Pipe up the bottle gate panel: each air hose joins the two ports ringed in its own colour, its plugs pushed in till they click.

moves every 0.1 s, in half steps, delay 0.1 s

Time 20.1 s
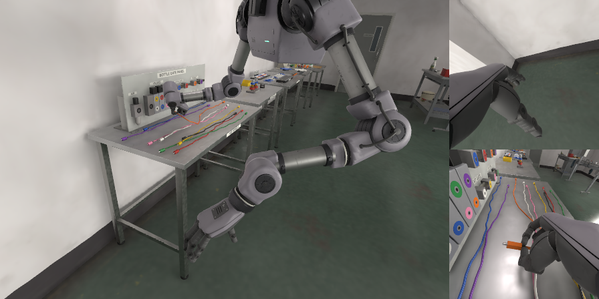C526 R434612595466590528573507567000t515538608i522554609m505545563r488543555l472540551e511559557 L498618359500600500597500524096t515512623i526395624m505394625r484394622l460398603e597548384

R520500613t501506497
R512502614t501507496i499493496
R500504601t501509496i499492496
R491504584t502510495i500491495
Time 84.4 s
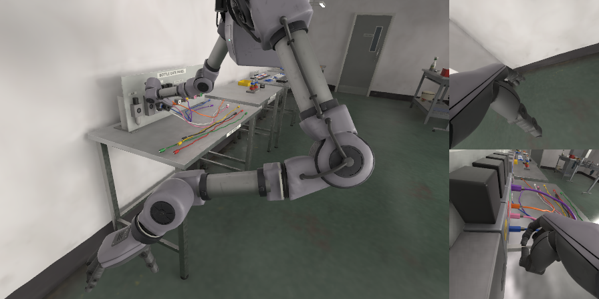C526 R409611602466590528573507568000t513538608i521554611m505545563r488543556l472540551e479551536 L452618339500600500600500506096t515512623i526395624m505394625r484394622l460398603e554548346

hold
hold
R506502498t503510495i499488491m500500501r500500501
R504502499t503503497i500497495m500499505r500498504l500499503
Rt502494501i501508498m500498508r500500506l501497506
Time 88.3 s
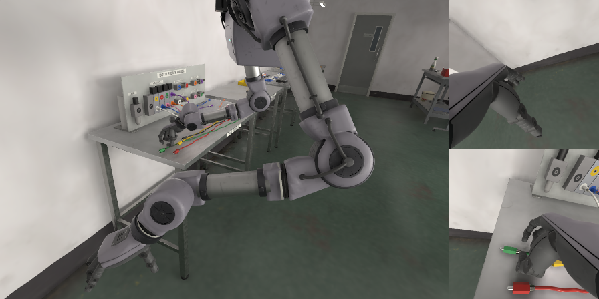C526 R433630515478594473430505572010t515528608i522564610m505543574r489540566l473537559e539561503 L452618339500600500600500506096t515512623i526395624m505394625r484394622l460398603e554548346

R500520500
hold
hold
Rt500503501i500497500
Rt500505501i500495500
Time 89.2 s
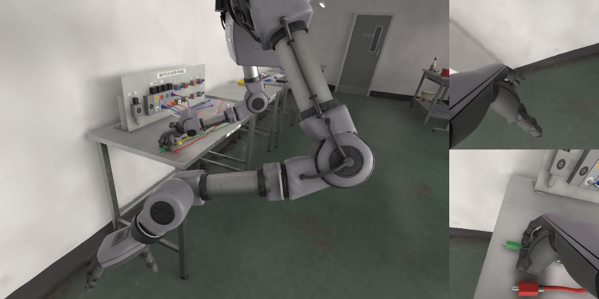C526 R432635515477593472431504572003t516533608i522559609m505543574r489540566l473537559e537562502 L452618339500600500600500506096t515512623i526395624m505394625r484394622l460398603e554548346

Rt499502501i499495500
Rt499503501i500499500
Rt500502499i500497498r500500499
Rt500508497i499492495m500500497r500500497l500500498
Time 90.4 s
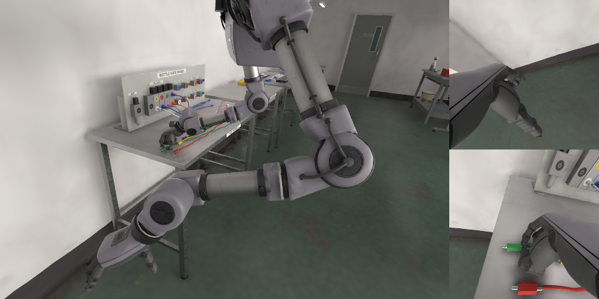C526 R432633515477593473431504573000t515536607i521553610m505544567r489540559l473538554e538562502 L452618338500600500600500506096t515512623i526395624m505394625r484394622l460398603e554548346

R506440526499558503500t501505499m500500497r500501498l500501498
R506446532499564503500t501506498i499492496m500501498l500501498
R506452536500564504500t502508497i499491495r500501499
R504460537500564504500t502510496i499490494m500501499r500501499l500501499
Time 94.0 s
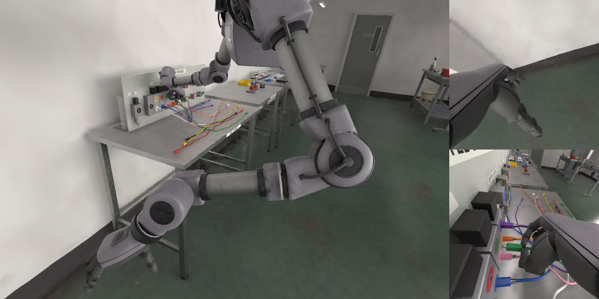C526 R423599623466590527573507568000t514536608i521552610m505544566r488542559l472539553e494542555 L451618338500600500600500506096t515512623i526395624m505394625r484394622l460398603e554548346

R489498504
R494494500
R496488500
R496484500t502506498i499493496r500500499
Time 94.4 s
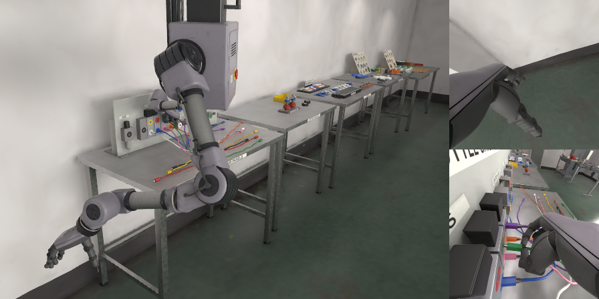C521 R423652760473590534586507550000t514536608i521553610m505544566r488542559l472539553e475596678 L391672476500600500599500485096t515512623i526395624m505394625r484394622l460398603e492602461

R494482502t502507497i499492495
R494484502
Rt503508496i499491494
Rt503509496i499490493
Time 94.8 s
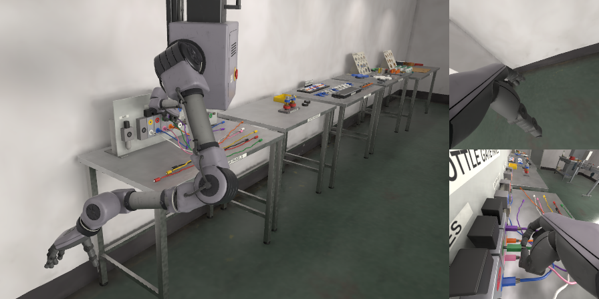C521 R423650760473590534586507550000t514536608i521553611m505544566r488542558l472539553e476595679 L391672476500600500599500485096t515512623i526395624m505394625r484394622l460398603e492602461

Ri499489493
Rt503510496m500501499l500500499
Rt503511495i499488492r500500499
hold
R491496504t503512494i499486491m500500498r500501499l500501499
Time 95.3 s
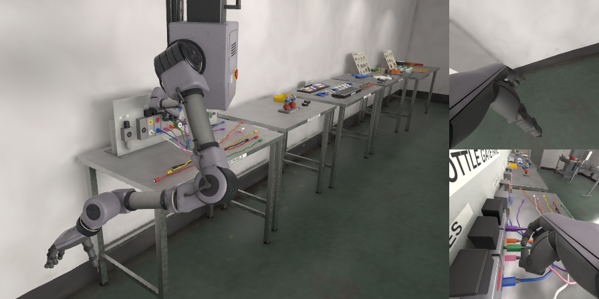C521 R423650760473590534586507550000t514537608i521554611m505545565r488542558l472539552e476595679 L391672476500600500599500485096t515512623i526395624m505394625r484394622l460398603e492602461

R485496506
R481494508
R478492510
R474490511
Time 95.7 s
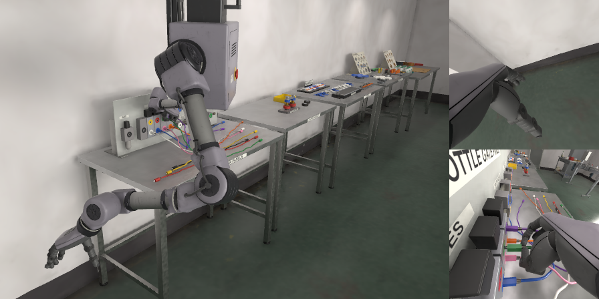C521 R423650761474590534587507550000t513537608i521554611m505545563r488543557l472540552e474595678 L391672476500600500599500485096t515512623i526395624m505394625r484394622l460398603e492602461

R471490510
R467488513
R461486514
R461486514
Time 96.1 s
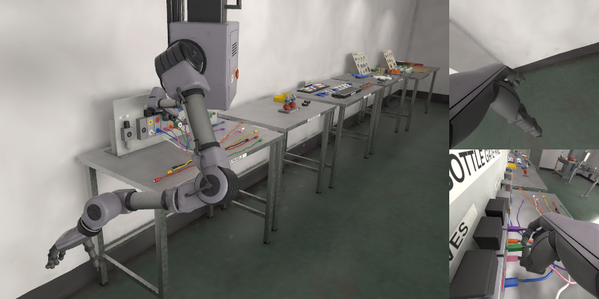C521 R422650761475591534587506549000t513539607i522555611m505545563r488543557l472540551e471595678 L392672475500600500599500485096t515512623i526395624m505394625r484394622l460398603e492602461

hold
R474488511
R487492506
R497496502
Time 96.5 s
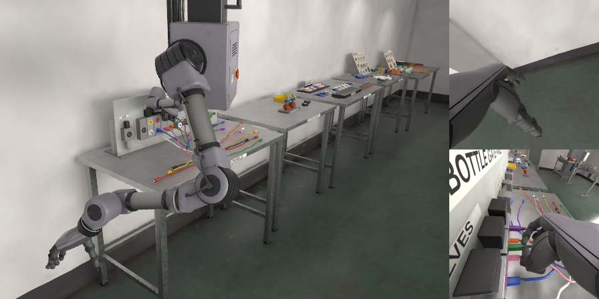C521 R421650762475591534587506549000t513539607i522556611m505545563r488543557l472540551e470595678 L392672475500600500599500485096t515512623i526395624m505394625r484394622l460398603e492602461

R506500498
R507502495
R507504495
R504502495
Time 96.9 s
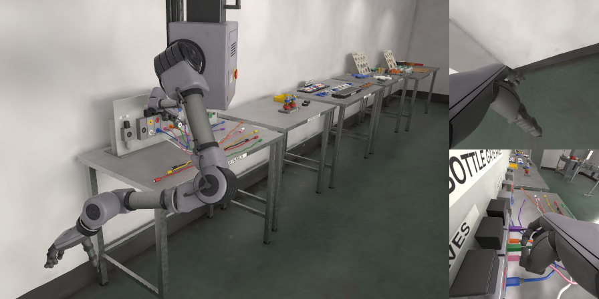C521 R421650762473590534586507550000t513538608i521554611m505545563r488543557l472540551e474595679 L391672476500600500599500485096t515512623i526395624m505394625r484394622l460398603e492602461

hold
hold
hold
R505502497t503510495i499488491
R503502498t503503497i500497495m500499504r500498503l500499503
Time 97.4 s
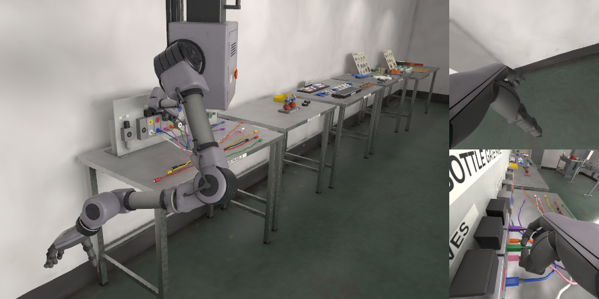C521 R421650762473590534586507550000t514537608i521553612m505545563r488543557l472540551e474595679 L391672476500600500599500485096t515512623i526395624m505394625r484394622l460398603e492602461

Rt502494501i501507498m500500506r500499505l500499504
R503498498t501491501i501511498m500498508r500497507l501497506
R508486494t501491502i501512500m500499507r500499506l500498506
R513472487t500495500i500506501m500500505r500499504
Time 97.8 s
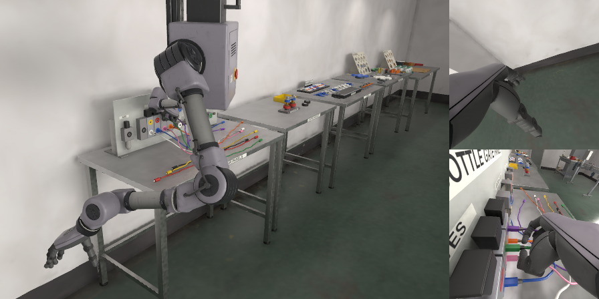C521 R422650761473590534586507550006t515531609i522561609m505543570r489540563l473538557e475595679 L391672476500600500599500485096t515512623i526395624m505394625r484394622l460398603e492602461

R520464469500496500500t500499499i500501500
R522466451499488498500i500499500
R515476437497466495500
R504488425493446493500
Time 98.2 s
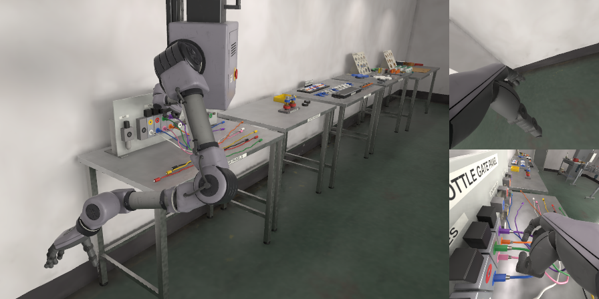C521 R426643753471590532582506556011t515528608i522565609m505544574r489540566l473537560e488591683 L391672476500600500599500485096t515512623i526395624m505394625r484394622l460398603e492602461

R490500425489438491500
R479508434487440492500
R482510435489444495500
R495514429492446496500
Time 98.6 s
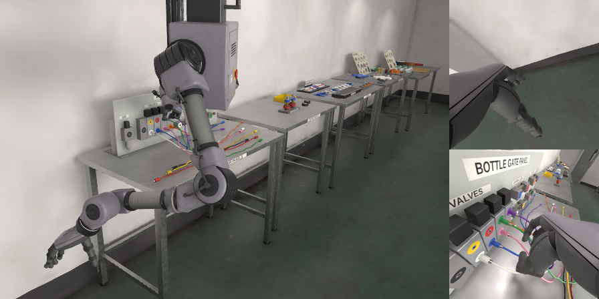C521 R423643737467594513551507586011t515528608i522564610m505544574r489540566l473537560e503578689 L391672476500600500599500485096t515512623i526395624m505394625r484394622l460398603e492602461

R502522426494450495500
R505528422495450496500
R508530419493450497500
R512530422494452499500
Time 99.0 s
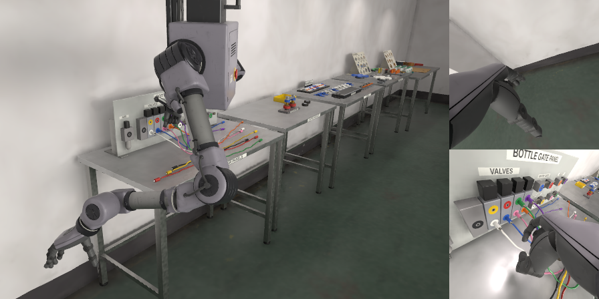C521 R424648720468595497517509598011t515528608i522564610m505544574r489540566l473537560e509566693 L391672476500600500599500485096t515512623i526395624m505394625r484394622l460398603e492602461

R513532421497452499500
R517534418497454499500
R522534415498454501500
R525538413498452504500
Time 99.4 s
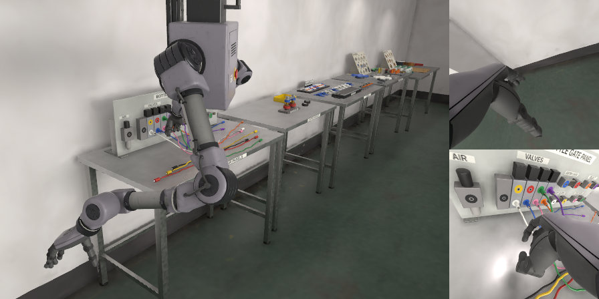C521 R428654702473595485482511598011t515528608i522564610m505544574r489540566l473537560e517567689 L391672476500600500599500485096t515512623i526395624m505394625r484394622l460398603e492602461

R528552406499450506500
R529564405502450506500
R534570404504452509500
R533566414502458511500
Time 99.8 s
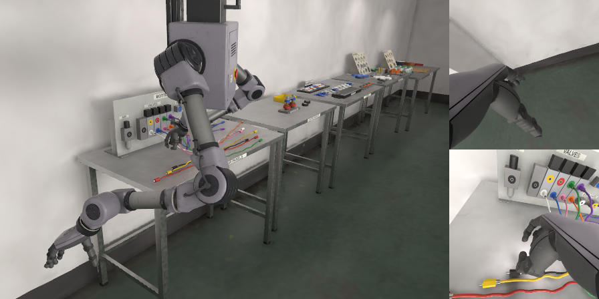C521 R434666682477594476447508584011t515528608i522564610m505544574r489540566l473537560e531582670 L391672476500600500599500485096t515512623i526395624m505394625r484394622l460398603e492602461

R522552444503470508500
R508534473501484504500
R502516492498492501500
R502504499
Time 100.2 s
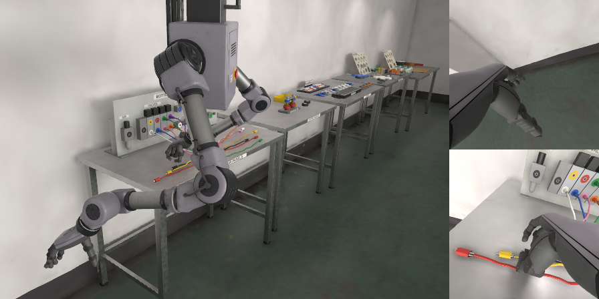C521 R438676671477594473432504573011t515528608i522564610m505544574r489540566l473537560e537591652 L391672476500600500599500485096t515512623i526395624m505394625r484394622l460398603e492602461

hold
hold
R498512497
R497526495
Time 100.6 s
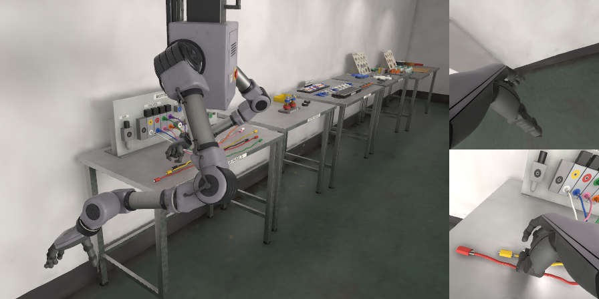C521 R439676671477593473431504572011t515528608i522564610m505544574r489540566l473537560e537591652 L391672476500600500599500485096t515512623i526395624m505394625r484394622l460398603e492602461

R492544488500502500500
R489554488
R492548488
R495534493
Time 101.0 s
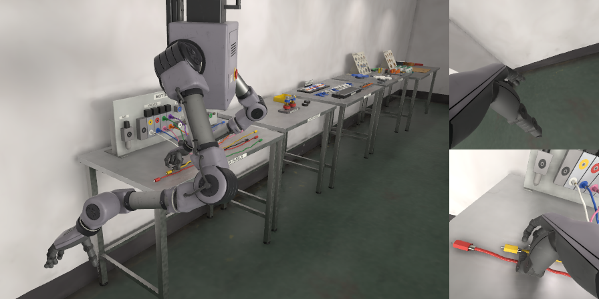C521 R437686668477593473432504573011t515528608i522564610m505544574r489540566l473537560e533598644 L391672476500600500599500485096t515512623i526395624m505394625r484394622l460398603e492602461

R499520498
hold
hold
hold
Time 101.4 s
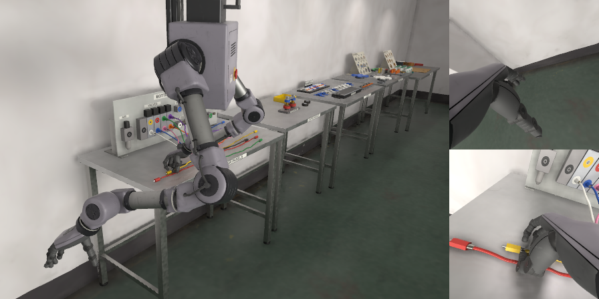C521 R435688669477594474431503573011t515528608i522564610m505544574r489540566l473537560e530601642 L391672476500600500599500485096t515512623i526395624m505394625r484394622l460398603e492602461

hold
R509514492t500501500i500498500
R509518492t500504500i499495500
R510518490
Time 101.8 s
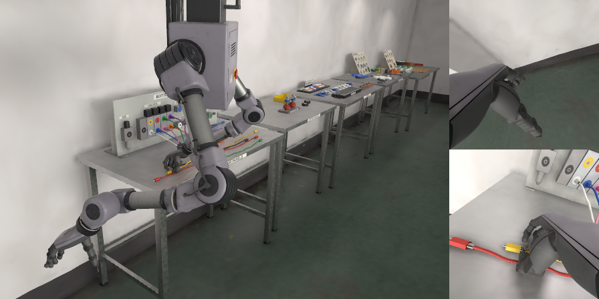C521 R435688669477594475431503572010t515529608i522563610m505544574r489540566l473537560e530601641 L391672477500600500599500485096t515512623i526395624m505394625r484394622l460398603e492602461

Rt500504500i499495500
Rt500503500i499495500
Ri499495500
Rt500503500i500495500
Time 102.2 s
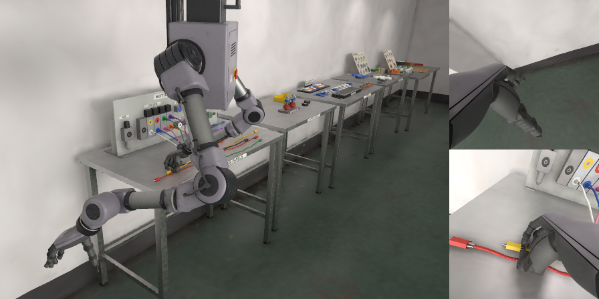C521 R435688669477594475431502572003t516532608i522557610m505544574r489541566l473537560e530602641 L391672477500600500599500485096t515512623i526395624m505394625r484394622l460398603e492602461

Rt500504500i500495500
Rt500501500i500497500
Rt501504498i500495497m500500499l500500499
R509518492t501510496i499491494m500500497r500500497l500500497
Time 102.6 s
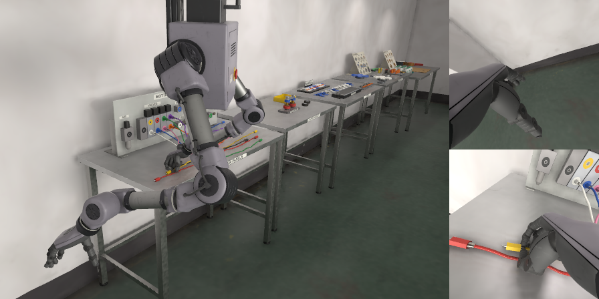C521 R435688669477594475431502572000t516534609i521553611m505544574r489541566l473537560e530602641 L391672477500600500599500485096t515512623i526395624m505394625r484394622l460398603e492602461

R509516492t502513494i499488492
R510502490494504499500i499488492m500500497r500500497l500500497
R512484492494508499500m500500497r500500497l500500498
R511458502496522501500t502512494i499488492m500500497r500500497l500500498
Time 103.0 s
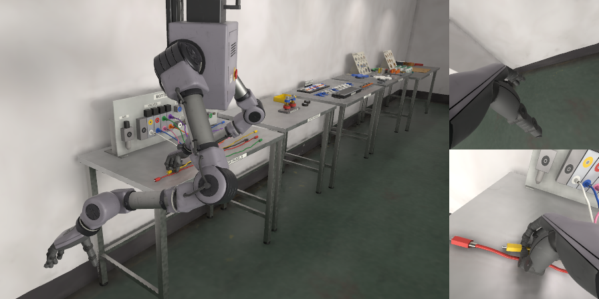C521 R437688667478594474432504574000t515535608i521552610m505544570r489541563l473537556e531601641 L391672476500600500599500485096t515512623i526395624m505394625r484394622l460398603e492602461

R509438513498532501500t502510496i499490494m500500497r500500497l500500498
R509446513498530501500t502506497i500494496m500500497r500500497l500500498
R510462510498522501500t502504499i500496498m500500497l500501498
R505482507i500495497m500500499l500501500
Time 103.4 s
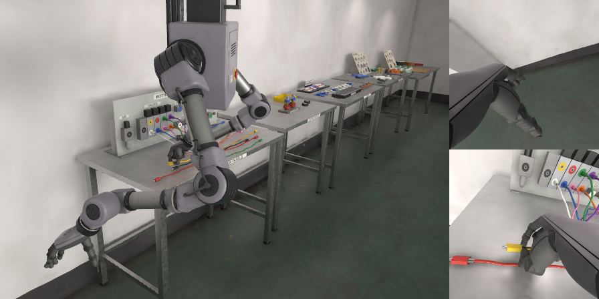C521 R438677670472594478448505585000t514536608i521552610m505544567r488541559l473537554e536596643 L391672476500600500599500485096t515512623i526395624m505394625r484394622l460398603e492602461

Rl500501500
R500500500501500502500l500501500
R500500500t501505498
hold
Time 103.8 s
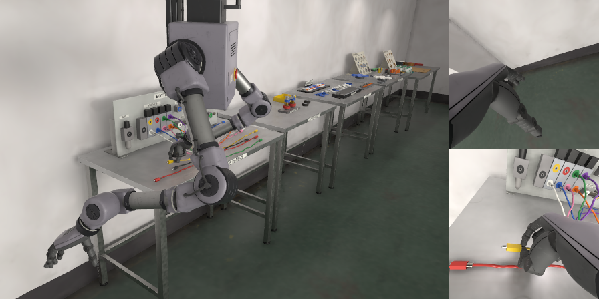C521 R439675670471593479450504587000t515535609i521552610m505544566r488541559l473539553e537595644 L391672476500600500599500485096t515512623i526395624m505394625r484394622l460398603e492602461

R498498501500502500500
R498494504500510500500
R497488509500518500500
R496480515499534503500
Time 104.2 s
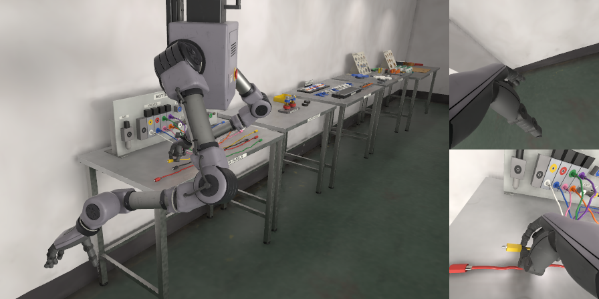C521 R439674671470594481455504589000t515535609i521552610m505544566r488541559l473539553e537595644 L391672476500600500599500485096t515512623i526395624m505394625r484394622l460398603e492602461

R493472522499550503500
R493472525499558503500
R491474526501562504500
R491476523501562504500m500500501
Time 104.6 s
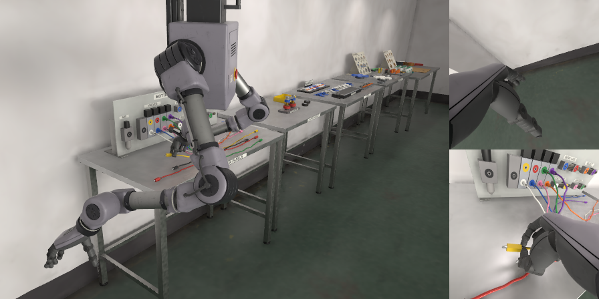C521 R437669676463593492490504599000t514535609i521552610m505544566r488541559l473539553e535598641 L391672476500600500599500485096t515512623i526395624m505394625r484394622l460398603e492602461

R491478523501562502500r500500501l500500501
R490480524501562502500m500500502
R488482525501562504500r500500502
R489484527501562504500l500499501
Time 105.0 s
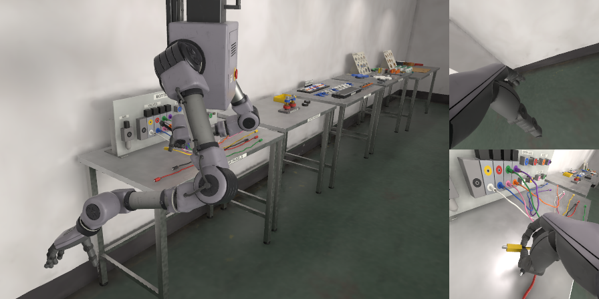C521 R435664682461591510535504594000t514535609i521552610m505544567r488541560l473539554e525607635 L391672476500600500599500485096t515512623i526395624m505394625r484394622l460398603e492602461

R489482530499564503500m500500501
R485482532499564503500
R484482537501560502500
R480478555501550502500
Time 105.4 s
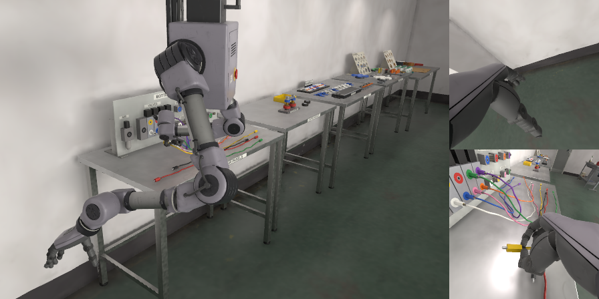C521 R433660689467590527573506568000t514535609i521552610m505544569r488541561l473538555e510614636 L391672476500600500599500485096t515512623i526395624m505394625r484394622l460398603e492602461

R474474576500536500500
R467472597500518500500
R464476610
R460482612
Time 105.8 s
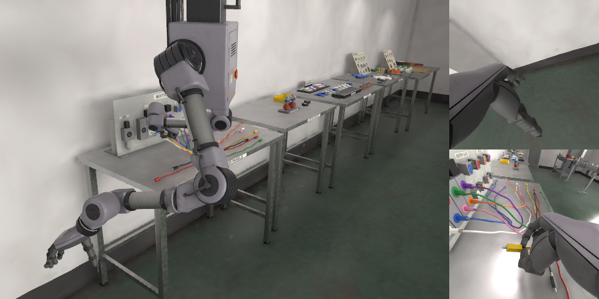C521 R427655707473590534586507550000t514535609i521552610m505544569r488541561l473538555e496613651 L391672476500600500599500485096t515512623i526395624m505394625r484394622l460398603e492602461

R459488610
R459494599
R463498584
R471502556500500500500
